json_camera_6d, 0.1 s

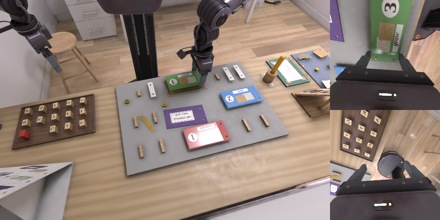R -414 -182 657, 2 54 84, -67 -62 41, 110. L 142 -146 781, 2 54 84, -25 -81 53, 81. Base. Camera 629, -2 -54 -84
{"right": {"position": [-0.414, -0.182, 0.657], "rotation": [-0.743, 0.571, -0.349, -0.669, -0.620, 0.410], "gripper": 0.110}, "left": {"position": [0.142, -0.146, 0.781], "rotation": [-0.969, 0.216, -0.118, -0.246, -0.812, 0.529], "gripper": 0.081}, "base": [0.000, 0.000, 0.000]}

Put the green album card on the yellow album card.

{"right": {"position": [-0.414, -0.182, 0.657], "rotation": [-0.743, 0.571, -0.348, -0.669, -0.620, 0.410], "gripper": 0.110}, "left": {"position": [0.142, -0.144, 0.785], "rotation": [-0.969, 0.216, -0.117, -0.245, -0.813, 0.529], "gripper": 0.076}, "base": [0.000, 0.000, 0.000]}
